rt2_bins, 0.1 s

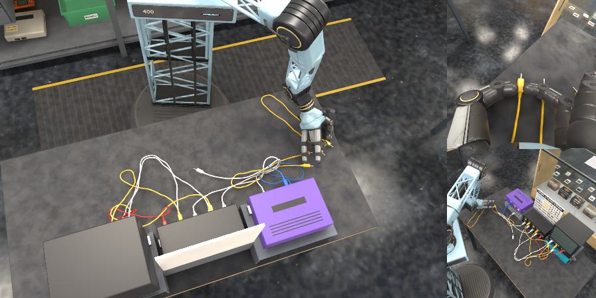R 443 638 10, 54 56 -63, 79 -59 15, 7, tips 0 -18 157, 30 121 161, 0 13 160, -30 125 157. Base. Camera 1095 138 1374, -41 5 -91, 0 100 6

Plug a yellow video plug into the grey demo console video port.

0 128 127 128 128 128 128 255 128 128 128 128 126 130 128 128 128 128 127 129 128 128 128
